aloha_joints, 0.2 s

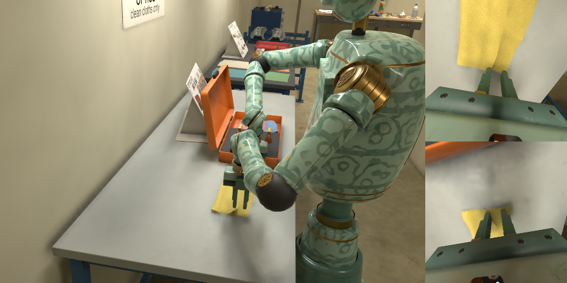R joints 81 24 -121 113 -139 74 -13, 314 -96 39, 1 0 -100, -100 -2 -1, 22. L joints 41 36 -74 116 82 -111 21, 315 131 40, 0 -1 -100, -100 -3 0, 22. Torso joints 429. Base. Camera 225 1215 726, 16 -90 -40, -98 -19 5
[0.710, 0.628, -1.288, 2.022, 1.430, -1.942, 0.364, 0.20, 1.408, 0.427, -2.111, 1.979, -2.427, 1.297, -0.219, 0.20, 0.429, 0.000, 0.000, 0.000]

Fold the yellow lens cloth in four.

[0.751, 0.638, -1.289, 2.065, 1.500, -1.991, 0.417, 0.20, 1.448, 0.440, -2.098, 2.023, -2.400, 1.325, -0.225, 0.20, 0.429, 0.000, 0.000, 0.000]
